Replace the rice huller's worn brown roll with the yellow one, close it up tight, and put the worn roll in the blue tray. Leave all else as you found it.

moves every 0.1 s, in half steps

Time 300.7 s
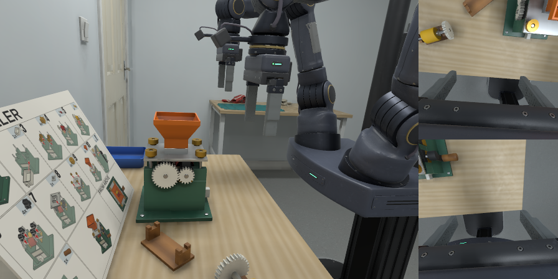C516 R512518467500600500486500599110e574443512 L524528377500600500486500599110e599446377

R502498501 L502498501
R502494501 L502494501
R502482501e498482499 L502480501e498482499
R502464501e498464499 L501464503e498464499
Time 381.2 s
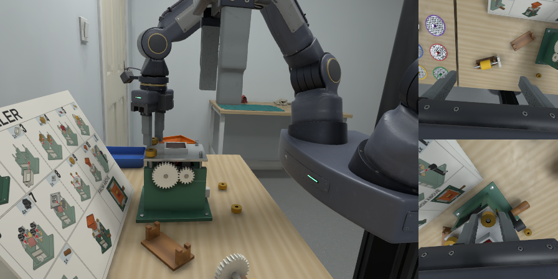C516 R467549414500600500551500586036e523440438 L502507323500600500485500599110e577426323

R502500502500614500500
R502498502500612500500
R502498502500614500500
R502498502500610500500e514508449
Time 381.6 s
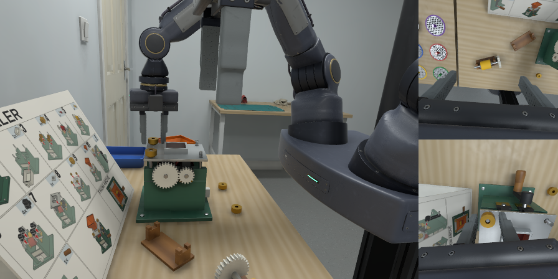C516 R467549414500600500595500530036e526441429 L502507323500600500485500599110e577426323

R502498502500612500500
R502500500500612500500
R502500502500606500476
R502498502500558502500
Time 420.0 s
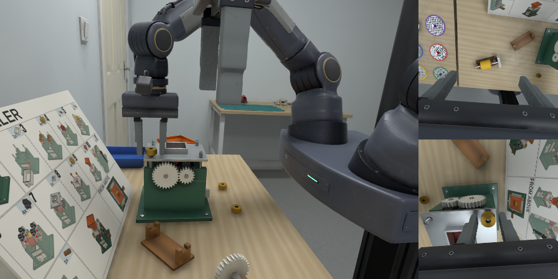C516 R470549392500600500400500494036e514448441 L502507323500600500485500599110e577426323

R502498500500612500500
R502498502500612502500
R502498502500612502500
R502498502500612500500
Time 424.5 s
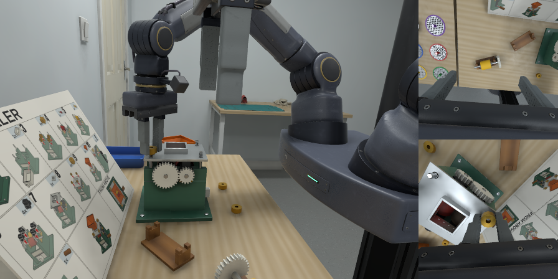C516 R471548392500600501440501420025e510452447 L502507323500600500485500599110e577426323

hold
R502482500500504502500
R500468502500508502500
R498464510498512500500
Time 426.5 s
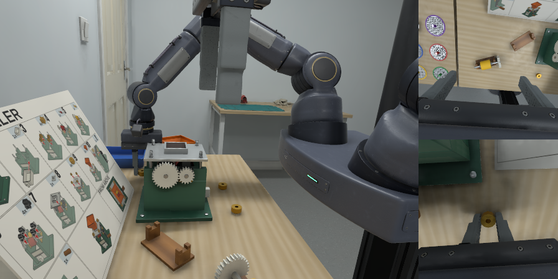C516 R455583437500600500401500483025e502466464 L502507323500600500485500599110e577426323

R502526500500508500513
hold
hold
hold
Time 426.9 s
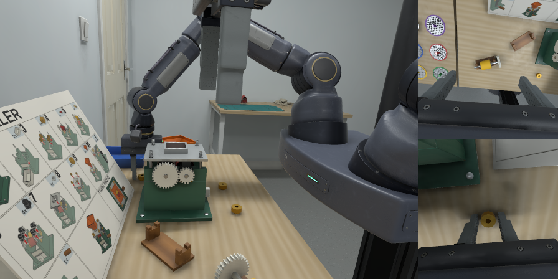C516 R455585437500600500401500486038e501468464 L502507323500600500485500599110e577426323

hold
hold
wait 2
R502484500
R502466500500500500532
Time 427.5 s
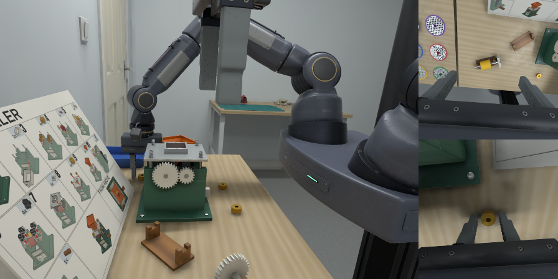C516 R455583437500600500401500485038e501468464 L502507323500600500485500599110e577426323

R508448494
R513436486
R523422473
R533414465
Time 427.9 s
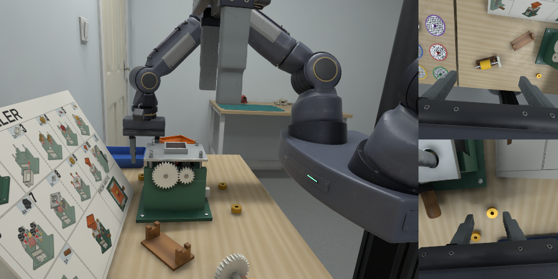C516 R458568433500600500401500485057e506458464 L502507323500600500485500599110e577426323

R539408459
R538412457
R542416454
R546424450
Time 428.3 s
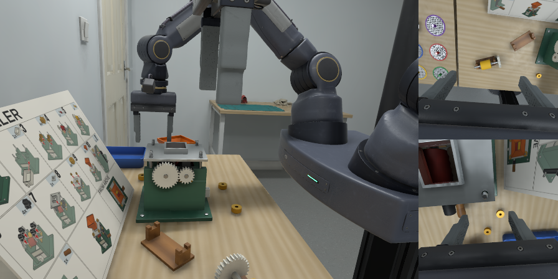C516 R466550424500600500401500486070e516446462 L502507323500600500485500599110e577426323

R554442440
R562460430
R562478432
R556490440
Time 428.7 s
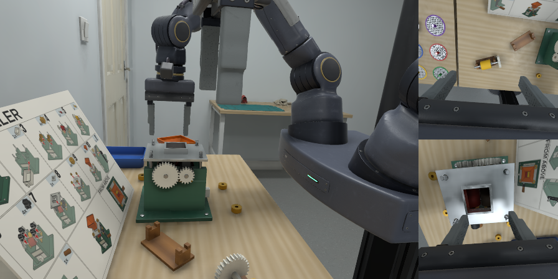C516 R479543409500600500401500486070e522439457 L502507323500600500485500599110e577426323

R537510461
R521526477
R508534492
R504530500
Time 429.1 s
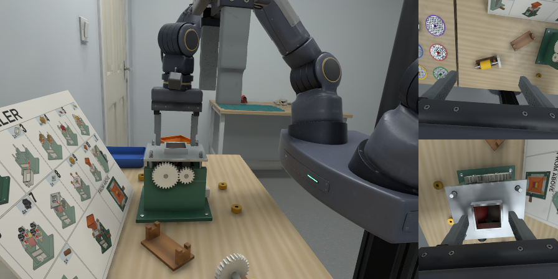C516 R482548405500600500401500485070e521440452 L502507323500600500485500599110e577426323

R502520502
hold
hold
R502498502500500500460
R502498502500500500460
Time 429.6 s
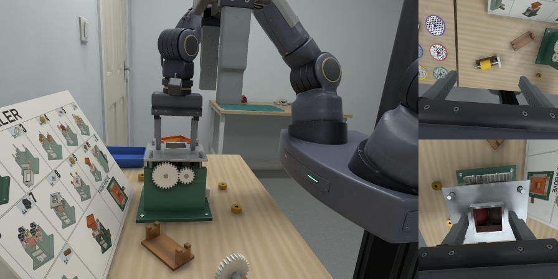C516 R482550405500600500401500486070e520441452 L502507323500600500485500599110e577426323

R502498502500500500460
R502498502500500500460
R502498500500500502460
R502498500500500502490
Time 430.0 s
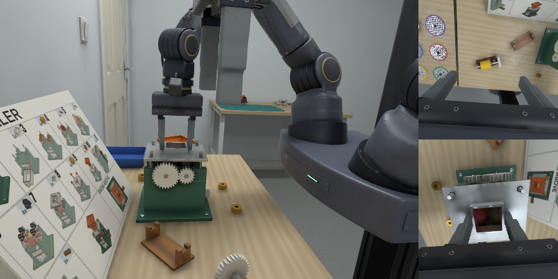C516 R482550405500600500401500486053e520441452 L502507323500600500485500599110e577426323

R502500502500500500490
R502500502500500500490
hold
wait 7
R500484502
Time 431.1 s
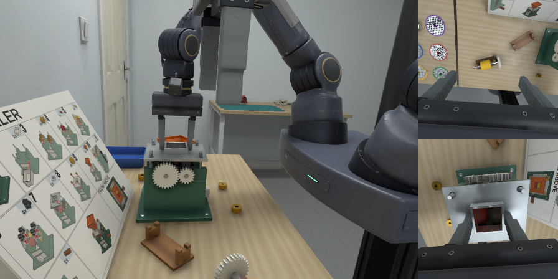C516 R483550405500600500401500486053e520441452 L502507323500600500485500599110e577426323

R500466502
R502452500
R506450506
R515466523
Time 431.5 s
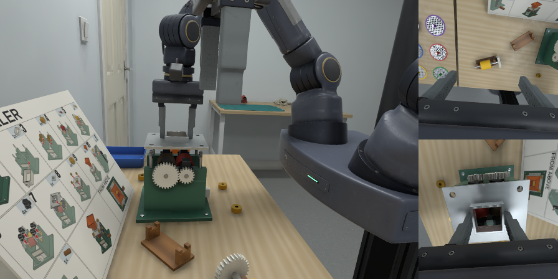C516 R483541405500600500401500486053e524437454 L502507323500600500485500599110e577426323

R526486545
R538498569
R549502586
R553502594
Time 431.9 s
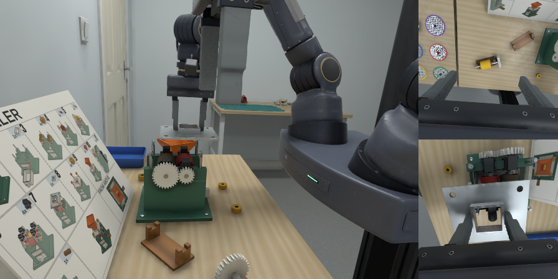C516 R490540419499600500401500485053e532432463 L502507323500600500485500599110e577426323

R551504594
R549510590
R549516584
R538522565
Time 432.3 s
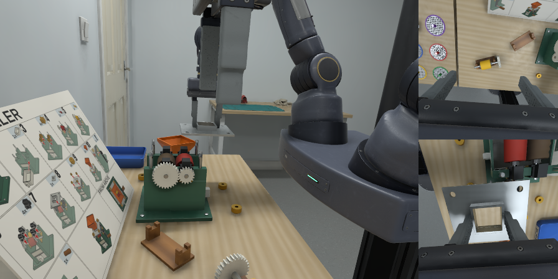C516 R501543438499600500401499486053e543429474 L502507323500600500485500599110e577426323

R528526545
R523538537
R521550537
R521570537
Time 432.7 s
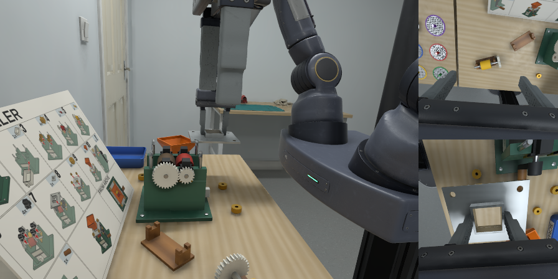C516 R506552447500600500401500486053e542430476 L502507323500600500485500599110e577426323

R519586533
R519596531
R519594527
R515580519
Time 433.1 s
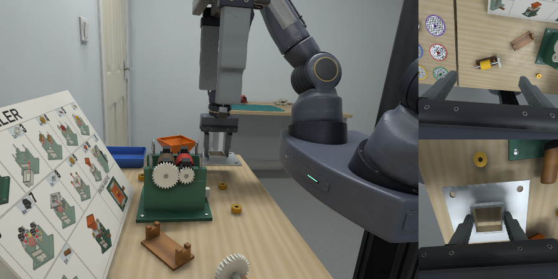C516 R509572454500600500401500486053e525439471 L502507323500600500485500599110e577426323

R508562512500500500500
R504544506
R504528504500500500516
R502510500
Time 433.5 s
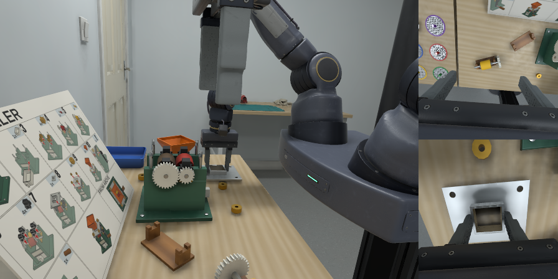C516 R510583456500600500401500486053e515446462 L502507323500600500485500599110e577426323

R502502500
hold
hold
hold
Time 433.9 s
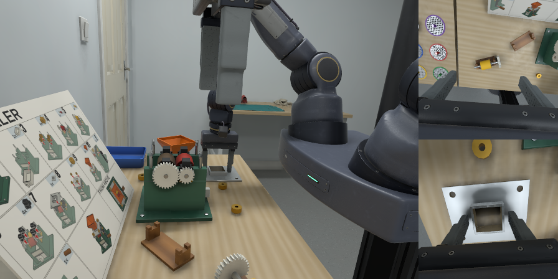C516 R510583456500600500401500486069e515447461 L502507323500600500485500599110e577426323

hold
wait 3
R502500498
hold
hold
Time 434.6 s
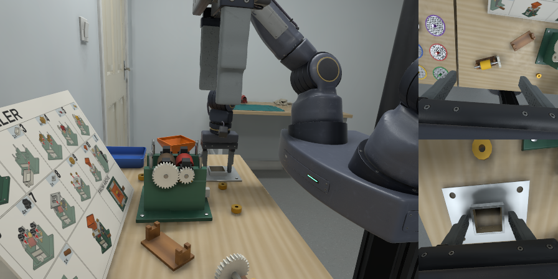C516 R510583455500600500401500486069e515447460 L502507323500600500485500599110e577426323

hold
R502482502
R500462498500500500460
R496444486500500500460e550460544
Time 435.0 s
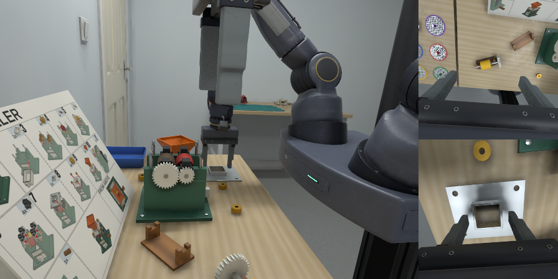C516 R510578455500600500401500486069e518444465 L502507323500600500485500599110e577426323

R487434472500500500460
R478422455
R472418443500500500468
R468416433
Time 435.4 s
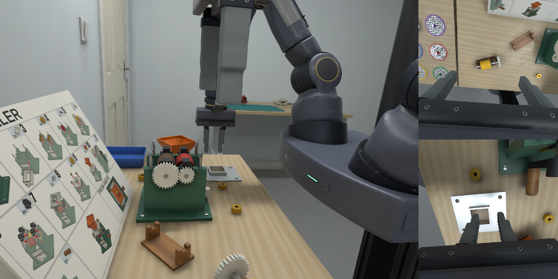C516 R506564446500600500401500486031e530435471 L502507323500600500485500599110e577426323

R468420433
R470434439
R474450447
R478464453
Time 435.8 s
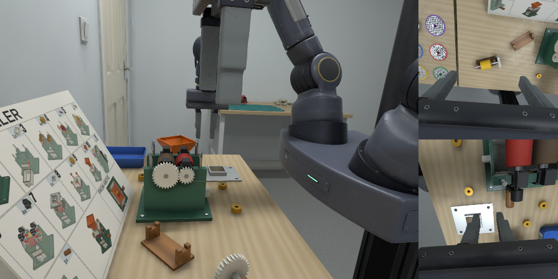C516 R499549432500600500401500486028e535431469 L502507323500600500485500599110e577426323

R476468449
R466476433
R457480415
R453488406
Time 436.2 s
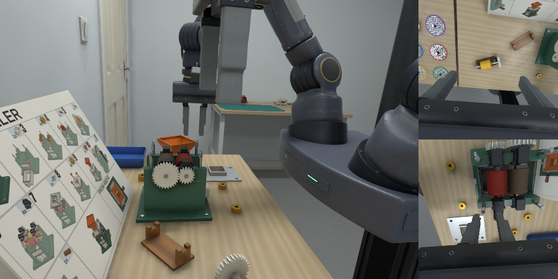C516 R490544416500600500401500486028e531433463 L502507323500600500485500599110e577426323

R450492400
R455496406
R457496413
R468506435
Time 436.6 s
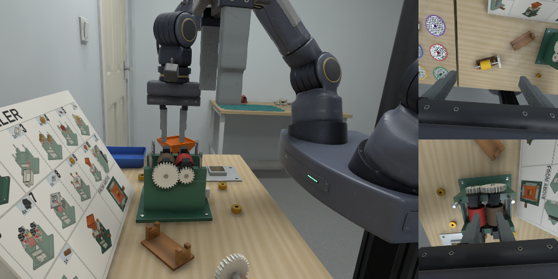C516 R480543397500600500401501486028e521440449 L502507323500600500485500599110e577426323

R481518459
R491534482
R498544496
R502546502
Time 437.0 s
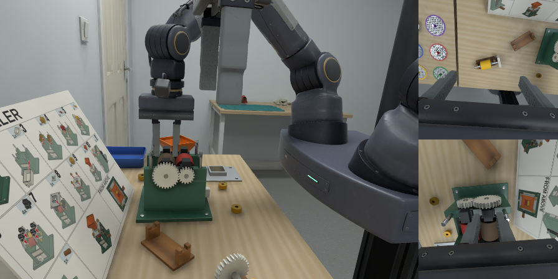C516 R479551392500600500401500486028e517445443 L502507323500600500485500599110e577426323

R502538502
R502520502
hold
hold
R500498502500500500472
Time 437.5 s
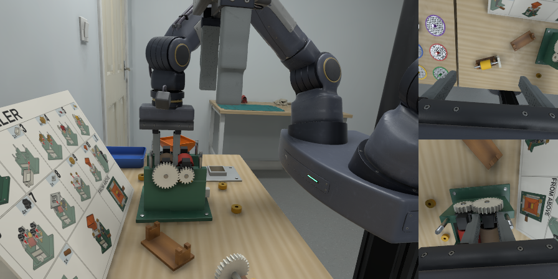C516 R479555393500600500401500486028e515447442 L502507323500600500485500599110e577426323

hold
hold
R502498502
hold
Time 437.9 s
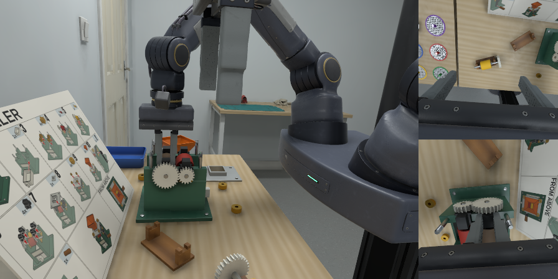C516 R479555393500600500401500486017e515447442 L502507323500600500485500599110e577426323

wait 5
R502498502
hold
hold
R502482502
R502462504
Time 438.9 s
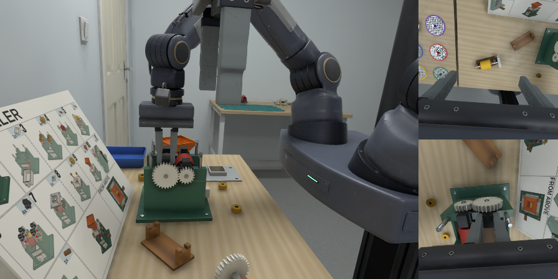C516 R479553393500600500401500486017e515447442 L502508323500600500485500599110e577426323

R502442504
R496434506
R481442521
R463462541
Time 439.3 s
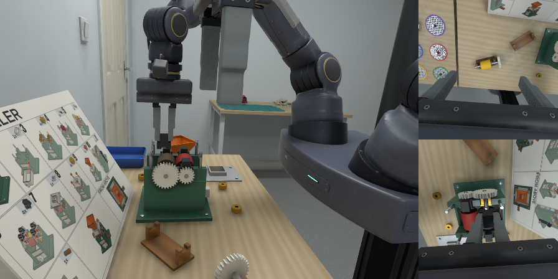C516 R476541396500600500401500485017e519442447 L502507323500600500485500599110e577426323

R442480562
R433494574
R425502585
R425506583
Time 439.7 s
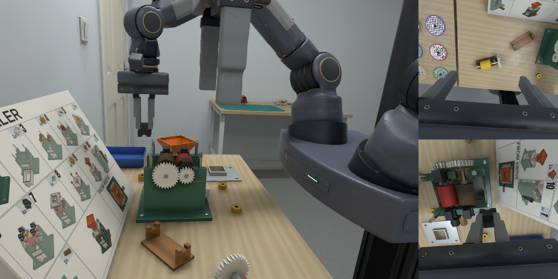C516 R463539409501600500401501486017e516445454 L502507323500600500485500599110e577426323

R427512581500500502500
R427520579
R433534574
R438548568
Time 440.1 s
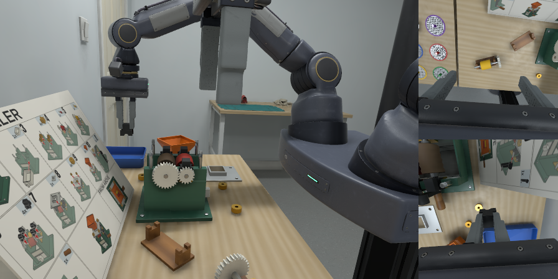C516 R445545428500600500401500485017e510453460 L502507323500600500485500599110e577426323

R456572550
R471592531
R487602516
R492606510
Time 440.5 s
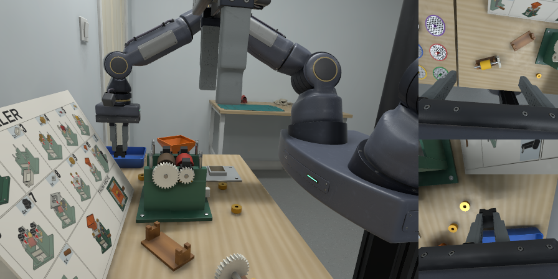C516 R439566434500600500401500486017e502465461 L502507323500600500485500599110e577426323

R496594506
R498574504
R500548502
R502528500500500500511
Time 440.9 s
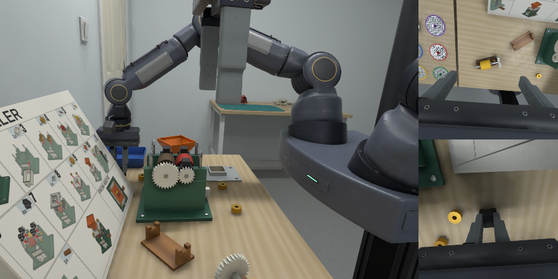C516 R439580435500600500401500486017e498475460 L502507323500600500485500599110e577426323

R502512500
hold
R502498502
hold
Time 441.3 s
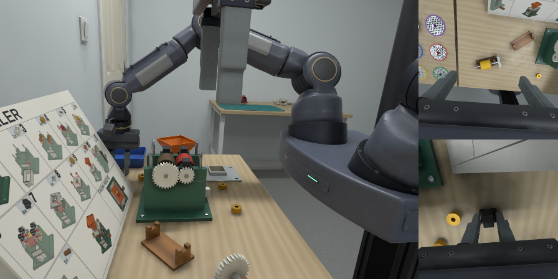C516 R439581435500600500401500486028e497476460 L502507323500600500485500599110e577426323

hold
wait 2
R502482500
R502464500
R506440498
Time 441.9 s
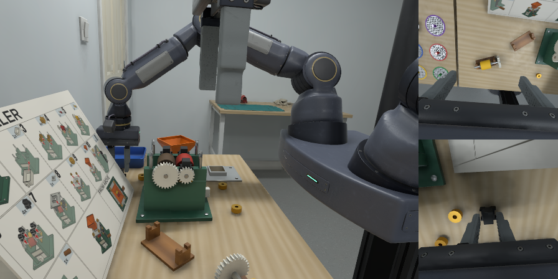C516 R439579435500600500401500486028e498474461 L502507323500600500485500599110e577426323

R510424496
R514408494
R518402491
R522406489
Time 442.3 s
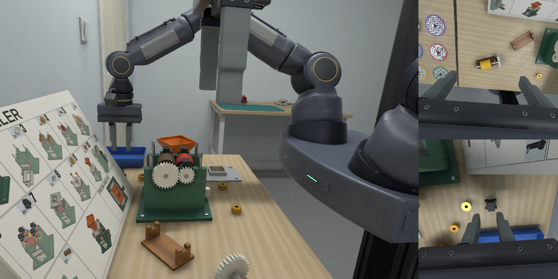C516 R441560434500600500401500486028e504462462 L502507323500600500485500599110e577426323

R526420487
R526440489
R528458487
R547472476
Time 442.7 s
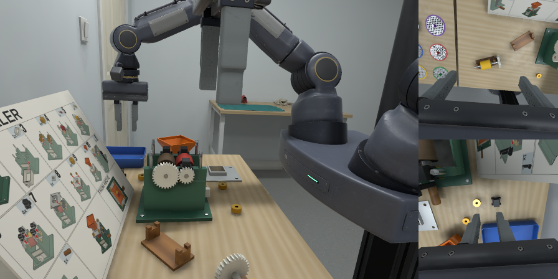C516 R446546431500600500401500486028e510453462 L502507323500600500485500599110e577426323

R569480464
R584486455
R590492453
R586494455
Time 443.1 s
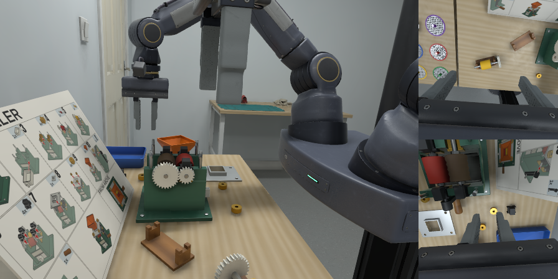C516 R460543423500600500401500486028e518444461 L502507323500600500485500599110e577426323

R579498459
R557510472
R532524487
R514536496
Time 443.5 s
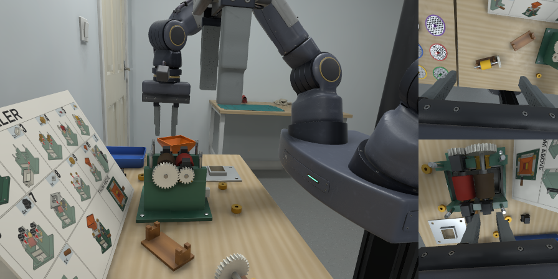C516 R475545416500600500401500486028e521440459 L502507323500600500485500599110e577426323

R504542498
R502540500
R502534500
R502520502
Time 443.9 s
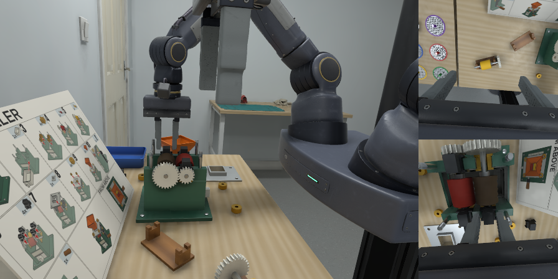C516 R475554415500600500401500486028e517443456 L502507323500600500485500599110e577426323

hold
hold
R500496500500500502472
hold
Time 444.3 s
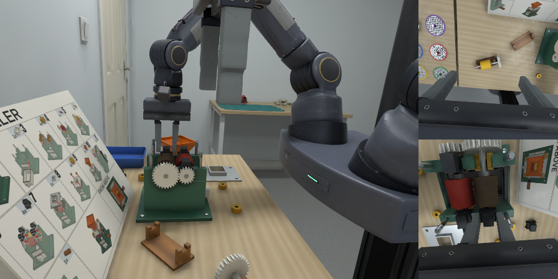C516 R475555415499600500401500486028e517444456 L502507323500600500485500599110e577426323

R502498502
hold
hold
hold
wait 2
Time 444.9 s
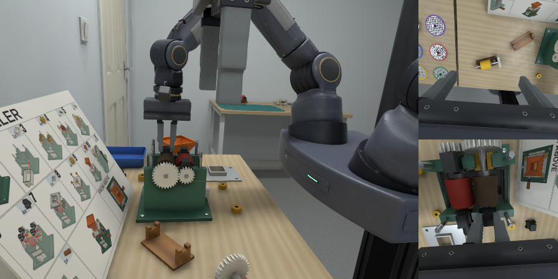C516 R475555415499600500401499486017e517444456 L502507323500600500485500599110e577426323

R502484500
R502466500
R502446500
R502436504
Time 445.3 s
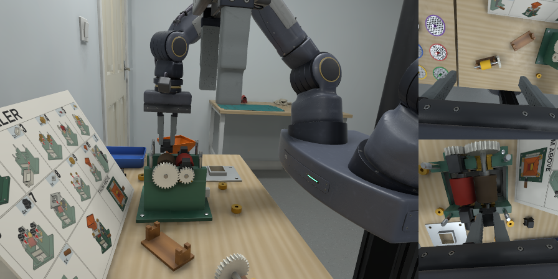C516 R475548415499600500401499486017e520441458 L502507323500600500485500599110e577426323

R505442516
R507458530
R509482542
R510500550
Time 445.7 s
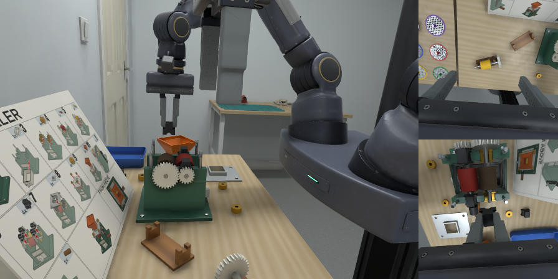C516 R476539420499600500401499486017e526437463 L502507323500600500485500599110e577426323

R512518568
R517534581
R519552587
R517564579
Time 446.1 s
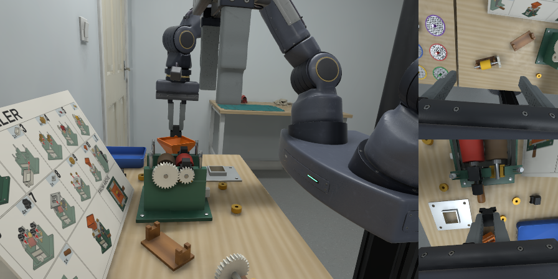C516 R479547436499600500401499486017e528436470 L502507323500600500485500599110e577426323

R512576568
R512586554
R512592546500500500500
R509592542
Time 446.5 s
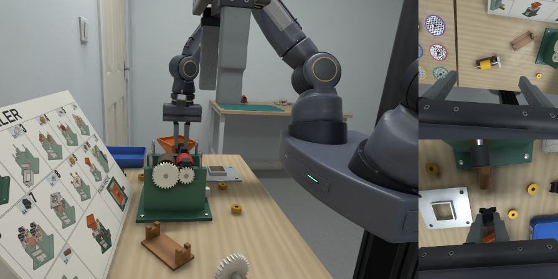C516 R482565449500600500401500486017e521443474 L502507323500600500485500599110e577426323

R507580532
R505562518500500500500
R504542506
R502526502500500500511
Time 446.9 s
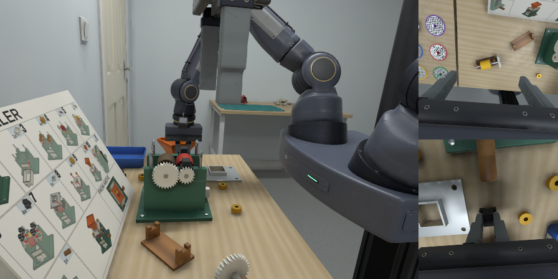C516 R483579454500600500401500486017e513451474 L502507323500600500485500599110e577426323

R502512500
hold
hold
hold
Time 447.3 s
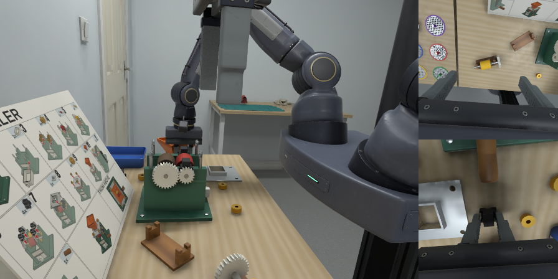C516 R483581454500600500401500486028e512452473 L502507323500600500485500599110e577426323

R500498500
hold
hold
R502498500
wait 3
R502484500
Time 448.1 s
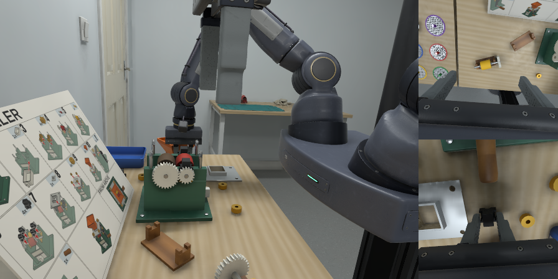C516 R483581453500600500401500486028e512452473 L502507323500600500485500599110e577426323

R502468500500504500532
R502456498500514500500
R502448494500526500500
R499444486500532500500
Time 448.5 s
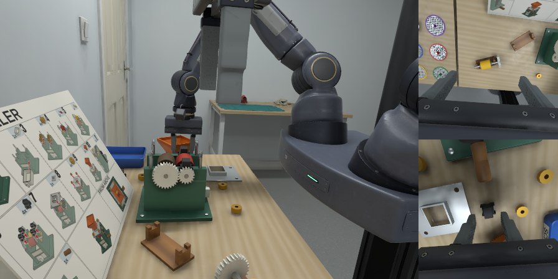C516 R483573453500600500400500495043e518447474 L502507323500600500485500599110e577426323

R499440482500536500500
R499438478500538500500
R499438478500538500500
R497444474500538500500
